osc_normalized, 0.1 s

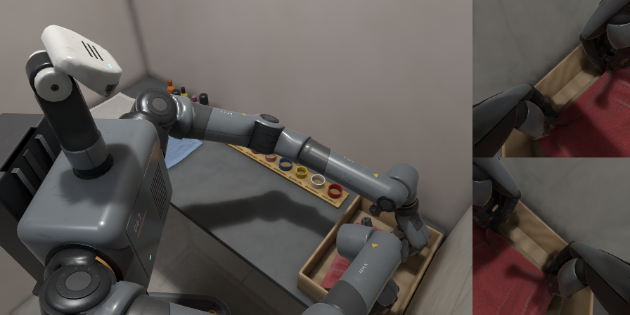R 615 -13 52, -14 9 -99, 84 -51 -17, 0, tips 17 45 120, 25 60 125, 6 61 125, -13 53 121. L 713 122 52, -14 10 -98, -73 66 18, 0, tips 16 -46 121, 24 -58 125, 6 -56 124, -13 -50 120. Base. Camera 353 -396 933, -9 69 -72, 100 8 -4

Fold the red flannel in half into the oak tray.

[0.012, -0.005, -0.008, 0.000, 0.000, 0.000, 1.00, 0.000, 0.000, 0.000, 0.000, 0.000, 0.000, 0.000, 0.000, 0.000, 0.000, 0.000, 0.000, 0.007, -0.006, -0.008, 0.000, 0.000, 0.000, 1.00, 0.000, 0.000, 0.000, 0.000, 0.000, 0.000, 0.000, 0.000, 0.000, 0.000, 0.000, 0.000, 0.000, 0.000, 0.000]
